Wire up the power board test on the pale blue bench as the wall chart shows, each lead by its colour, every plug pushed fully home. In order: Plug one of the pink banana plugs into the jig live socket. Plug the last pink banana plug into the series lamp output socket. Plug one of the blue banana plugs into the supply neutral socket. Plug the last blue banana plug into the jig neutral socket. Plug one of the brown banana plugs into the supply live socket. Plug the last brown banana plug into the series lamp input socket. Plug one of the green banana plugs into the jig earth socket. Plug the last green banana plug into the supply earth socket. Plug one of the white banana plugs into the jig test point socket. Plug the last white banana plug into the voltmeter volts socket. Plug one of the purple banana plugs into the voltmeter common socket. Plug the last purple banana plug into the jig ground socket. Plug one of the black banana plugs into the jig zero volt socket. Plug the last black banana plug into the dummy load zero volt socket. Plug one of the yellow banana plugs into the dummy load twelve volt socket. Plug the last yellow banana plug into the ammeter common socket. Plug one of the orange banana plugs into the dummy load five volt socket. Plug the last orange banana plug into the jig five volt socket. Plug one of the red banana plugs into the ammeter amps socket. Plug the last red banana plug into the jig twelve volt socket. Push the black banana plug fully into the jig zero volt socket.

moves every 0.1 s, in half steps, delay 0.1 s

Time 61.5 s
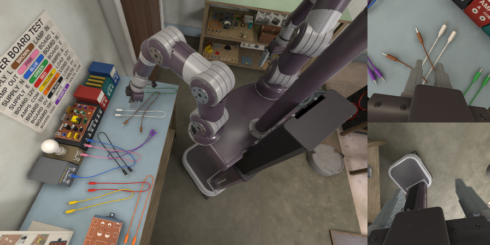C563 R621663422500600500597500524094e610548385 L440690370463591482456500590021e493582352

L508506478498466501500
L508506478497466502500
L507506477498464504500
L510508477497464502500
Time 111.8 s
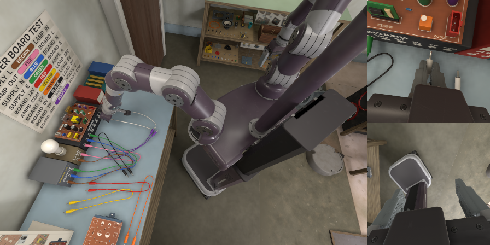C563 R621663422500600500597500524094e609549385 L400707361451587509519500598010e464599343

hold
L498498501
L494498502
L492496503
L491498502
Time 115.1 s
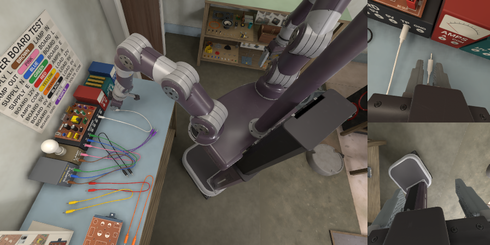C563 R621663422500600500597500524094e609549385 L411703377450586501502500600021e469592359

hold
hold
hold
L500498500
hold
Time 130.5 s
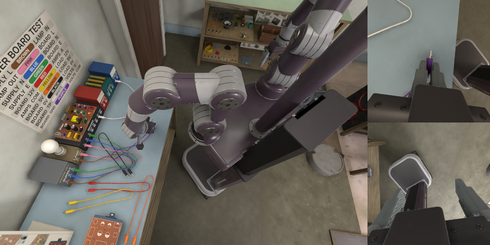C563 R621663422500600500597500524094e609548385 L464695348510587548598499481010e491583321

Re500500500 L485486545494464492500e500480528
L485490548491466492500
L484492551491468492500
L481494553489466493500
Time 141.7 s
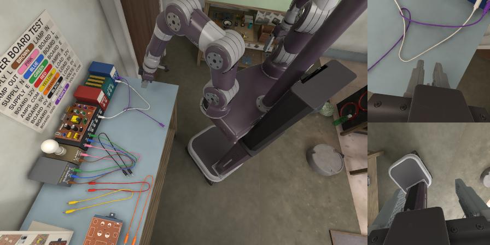C563 R634663451500600500597500524094e623548414 L453686400463593494482500598019e505576379

L510500474500464503500
L512502473498464501504
L510502471498464501500
L510502471498464501497
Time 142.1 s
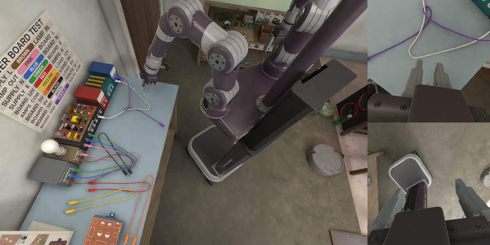C563 R634663451500600500597500524094e623548414 L455687395465592485459500591023e506577378

L510502474497464502500
L512502473497466502500
L512502473498466501500
L512502473498464501500
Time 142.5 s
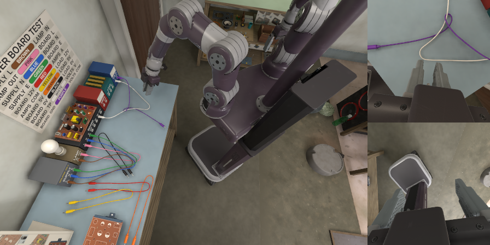C563 R634663451500600500597500524094e623548414 L457688389469592474436500577021e506578378

L512502473498464501500
L512502473498464501500
L513502474497464502500
L513502474497464502500
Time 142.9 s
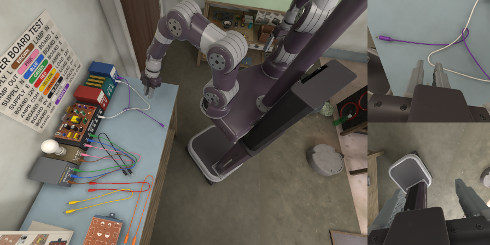C563 R634663451500600500597500524094e623548414 L460688383477591466417500556021e505579378

L513502474498466501500
L513502474498466501504
L513502474498464501500
L513502474497464500497
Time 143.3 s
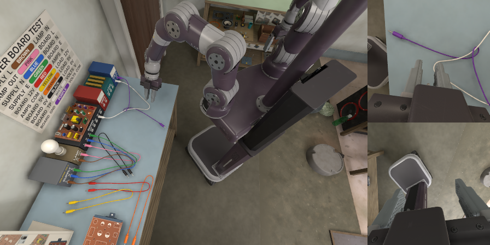C563 R634663451500600500597500524094e623548414 L463689378486590460405500531025e503580378

L513502474497464500500
L513504474497464500500
L514506476497464500500
L514506476496466501500
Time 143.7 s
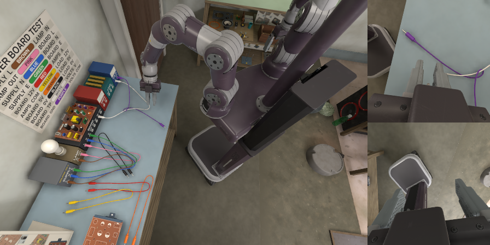C563 R634663451500600500597500524094e623548414 L466691372500589455400500500022e500582376

L514506476496466501500
L514506476497464500500
L514508476500464500500
L513510477498466501500
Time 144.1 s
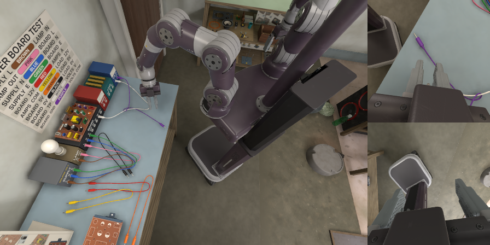C563 R634663451500600500597500524094e623548414 L468692367511589455403500476022e496584374

L514512479497466500500
L515514478499464498500
L514514479499464498500
L514516479497466500504
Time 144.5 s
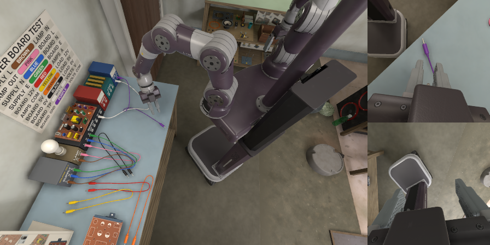C563 R634663451500600500597500524094e623548414 L471695362524588459413500451022e492587371

Re500502500 L514520479497466500500e470512488
L514522479499464498500e466514486
L512522480499468498497e474518483
L510520484499472498500e481518482
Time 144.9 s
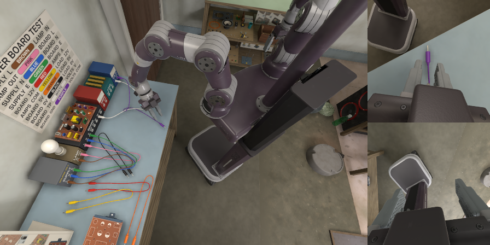C563 R634663451500600500597500524094e623548414 L474700358535587465429500430022e486590367

L508516488499480498500e486514488
L507510492498488501500
L505504496498494501500
L502500499500498500500
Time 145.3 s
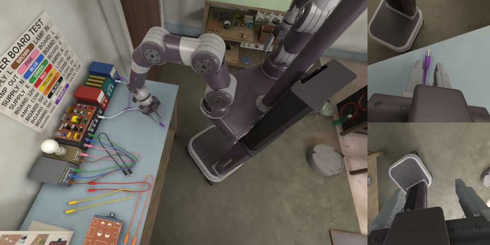C563 R634663451500600500597500524094e623548414 L475703356539586468437500422023e484592366

L500498500
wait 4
L503498500
hold
hold
hold
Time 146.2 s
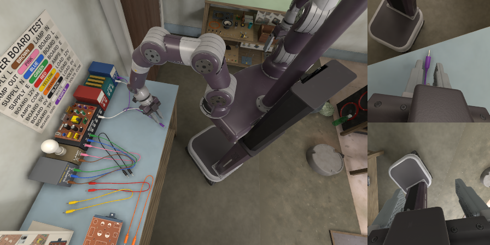C563 R634663451500600500597500524094e623548414 L475703356539587469437500422023e484592366

L505518496
L508536494500498500500
L506544495
L502544496
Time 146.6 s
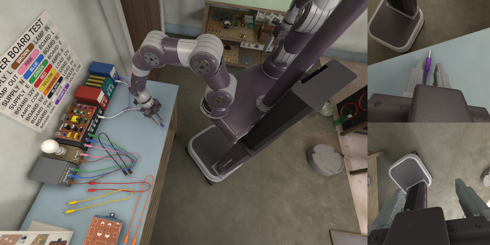C563 R634663451500600500597500524094e623548414 L476710355540586469438500421023e482597366

L502530499
L502514499
L502504499
hold
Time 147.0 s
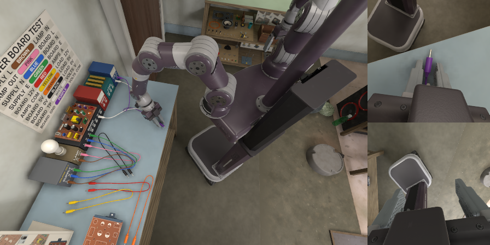C563 R634663451500600500597500524094e623548414 L476715355539586469438500421023e480601366

hold
L500498500500500500477
hold
hold
hold
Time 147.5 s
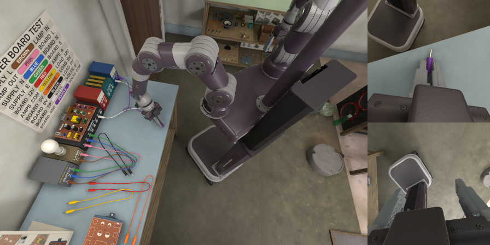C563 R634663451500600500597500524094e623548414 L476714355540586469438500421010e480601366

L503496500
L503492500
L502490499
hold
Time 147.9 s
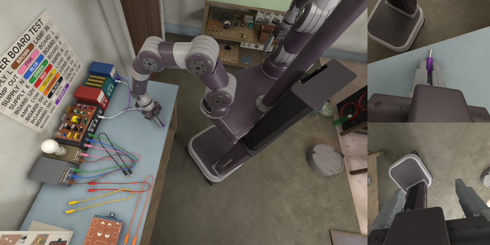C563 R634663451500600500597500524094e623548414 L477713355539586469438500422010e481600366

hold
hold
L495482504
L491466507503502500500
L492462509510512497500
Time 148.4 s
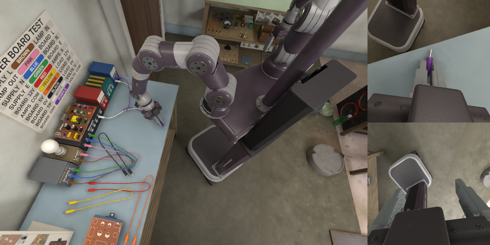C563 R634663451500600500597500524094e623548414 L475710356539587469438501422010e482597366

L495464507517524492500
L492464503512530493500
L493466501508532497500
L493468498498530501500
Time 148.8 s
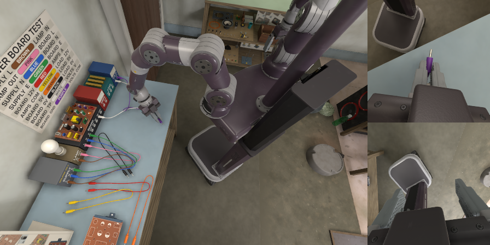C563 R634663451500600500597500524094e623548414 L473702357536588469422510438010e485590366

L495468497492528506500
L492470496489530509500
L490472497491530507500
L490476497494532505500
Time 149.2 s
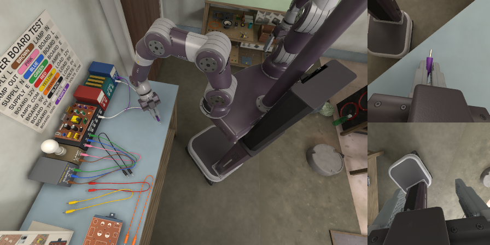C563 R634663451500600500597500524094e623548414 L472695357523587457410502456010e490585369

L488478497495532504500
L485482497497534500500
L482484499500536500500
L478486502500534500500
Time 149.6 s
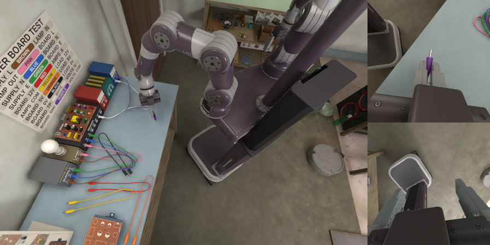C563 R634663451500600500597500524094e623548414 L468692356509587451402500482010e494582370

L477488500500534500500
L474490500500534500500
L474490500498534501500
L473492501498536501500
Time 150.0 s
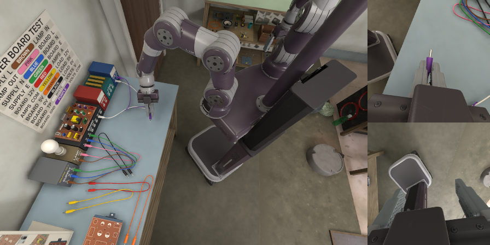C563 R634663451500600500597500524094e623548414 L462689357496586450400500508010e496580371

L471494502501536502500
L471496502502534499500
L471496502502534499500
L470498504500536497500
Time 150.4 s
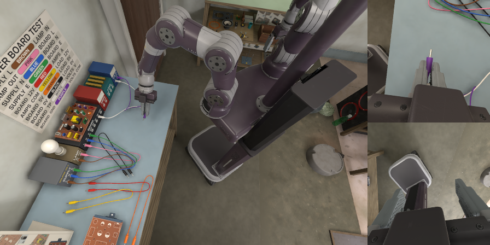C563 R634663451500600500597500524094e623548414 L457689357485587452405501531010e497579370

L470498504501536494500
L468500505504536492500
L470500504505536491500
L470502504505536491500
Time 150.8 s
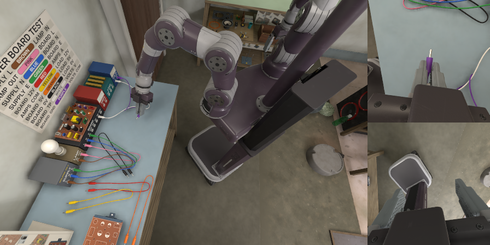C563 R634663451500600500597500524094e623548414 L449689358477589461420505559010e496578368

L468502505505536491500
L467502506507536492500
L469502506507536492500
L468502508508536491500
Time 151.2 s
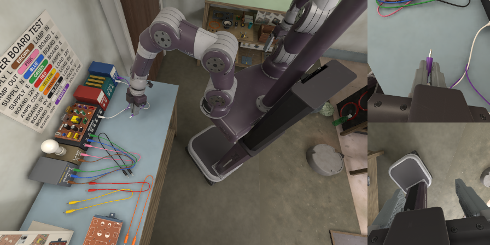C563 R634663451500600500597500524094e623548414 L442690359474592470437507577010e492578365

L468504508510536490500
L469506506511534488500
L468506508511534488500
L468506508511534488500
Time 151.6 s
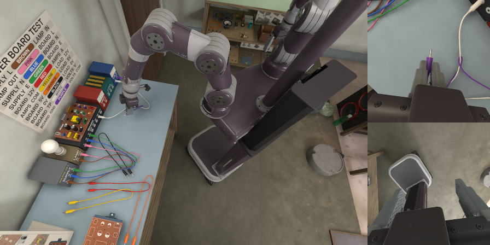C563 R634663451500600500597500524094e623548414 L434691361476596486463505593010e485577362

L466506509511534491500
L462508510511536494500
L457512511510536500500
L452514510509532508500
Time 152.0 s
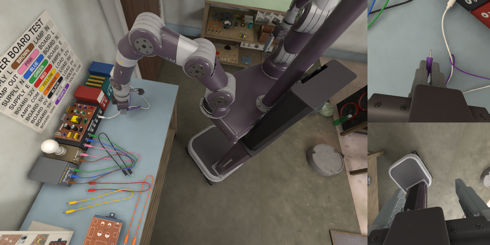C563 R634663451500600500597500524094e623548414 L425693363479598499489499599010e477580359

L447516511510530515500
L443520512505530522500
L438524516502526529500
L440528514499522531500
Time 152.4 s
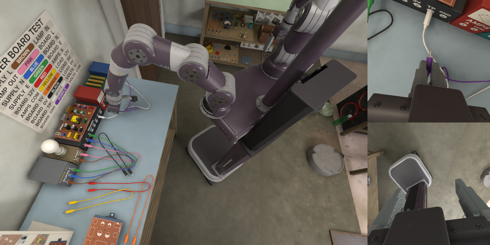C563 R634663451500600500597500524094e623548414 L412698366465593508511495599010e473588357

L442532510498518532500
L458530508497510525500
L479524506
L491514505498502504500
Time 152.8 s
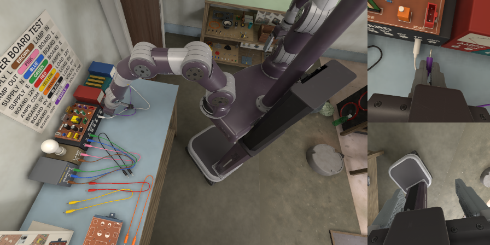C563 R634663451500600500597500524094e623548414 L403706367451587510519500598010e475602357

hold
L501498502
hold
hold
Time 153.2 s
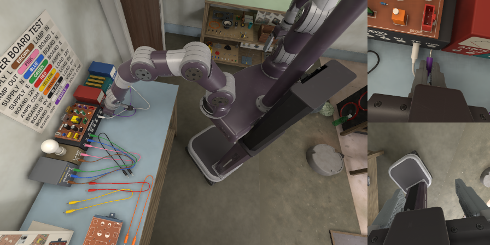C563 R634663451500600500597500524094e623548414 L402706368451587510520500598010e474603357

hold
L500496500
L497496500
L496496501
L493498501
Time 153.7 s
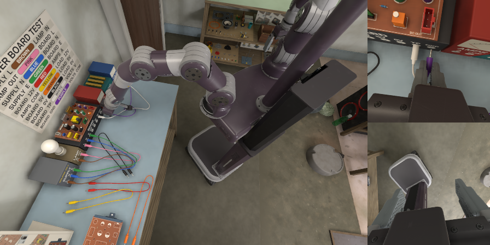C563 R634663451500600500597500524094e623548414 L401706368451587510520500598010e474602357

L491498502
L491498502
L490496503501500502500
L488496504
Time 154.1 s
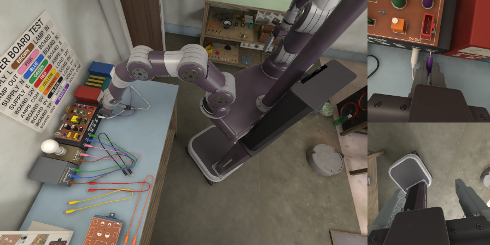C563 R634663451500600500597500524094e623548414 L399706368451587510520500598010e472603357

L487496503
L485496504
L485496504
L482496504
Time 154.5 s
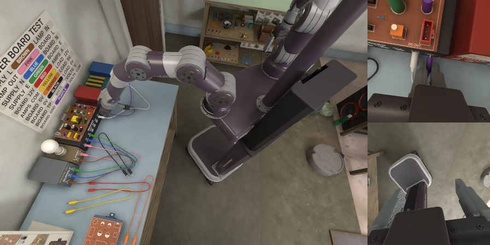C563 R634663451500600500597500524094e623548414 L398706368452587510520500598010e470603358

L481496505
L485496504
L494496502
L498496501
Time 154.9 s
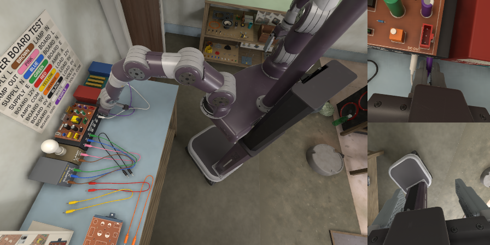C563 R634663451500600500597500524094e623548414 L397706369451587510520500598010e469603358

hold
hold
L500496500498500501514
L503494500500500500508
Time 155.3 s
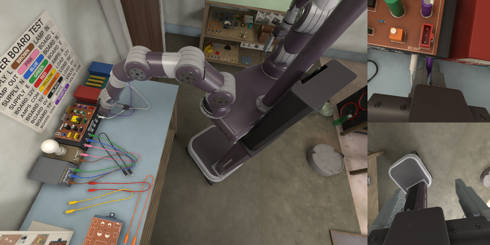C563 R634663451500600500597500524094e623548414 L397706369451587509520501598024e469603358

L510484500
L515468493
L529454482499496498500
L544446468499492496500
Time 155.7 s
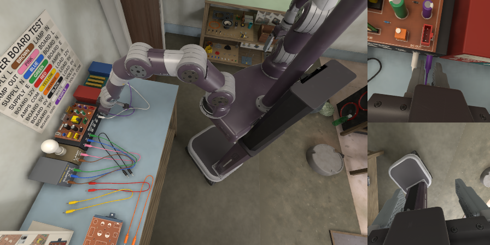C563 R634663451500600500597500524094e623548414 L400700367451587509518500598018e472596357

L558452451500488490500
L564460436499482486500
L566466432498480484500
L567472434498482484500
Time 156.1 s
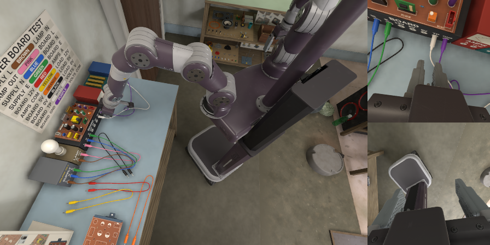C563 R634663451500600500597500524094e623548414 L412690355458591503507499600018e476580352

L564474439499484486500
L559476443499484486500
L548480451498486488500
L534486465499490493500
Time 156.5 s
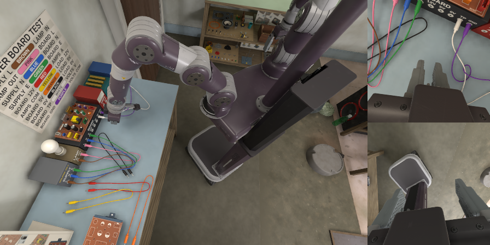C563 R634663451500600500597500524094e623548414 L424685344466594499496499600018e480572346

L519492482499494496500
L507496492
hold
hold
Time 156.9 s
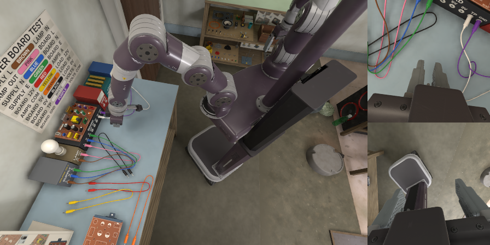C563 R634663451500600500597500524094e623548414 L426684341468595498493500600018e482571345

hold
B496504500
B486513500
B475523499
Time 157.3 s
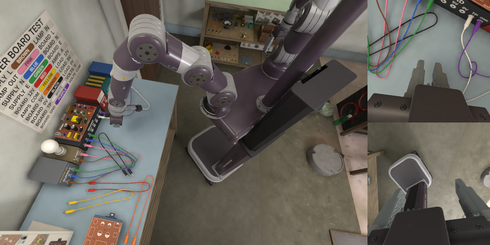C563 R634663449500600499597500524094e622548410 L426684339468595497493501600018e481571342

B467531499
B463535499
B464534499
B470528499
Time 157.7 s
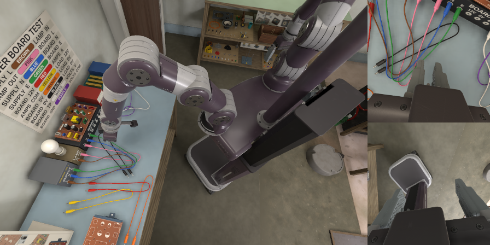C563 R630662423500600500597500523094e619548389 L421684314468595499493499600018e478571321

B480518499
B491508499
hold
hold
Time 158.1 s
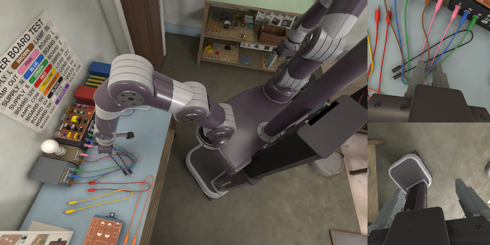C563 R630663419500600500597500523094e618549383 L421684311468595498494500600018e477570314

hold
hold
hold
hold
